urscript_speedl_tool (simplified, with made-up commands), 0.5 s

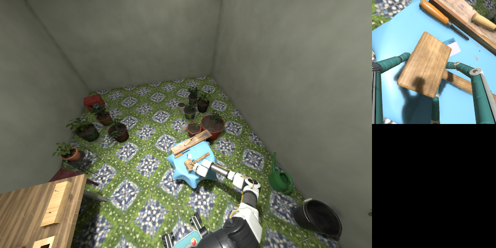R 59 1267 500, -25 82 52, 86 -6 51, 68, tips 0 -65 202, 22 19 204, -22 18 204. Base. Head -28 50. Camera 1732, 0 77 64, 100 0 0

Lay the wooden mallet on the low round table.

speedl(in_tool([-0.009, -0.001, 0.013, 0.00, 0.00, 0.00]), a=5)
rq_move(177)
set_thumb([0.000, 0.000, 0.000])
set_index([0.000, 0.000, 0.000])
set_middle([0.000, 0.000, 0.000])
set_base([0.000, 0.000, 0.000])
set_head([0.00, 0.00])
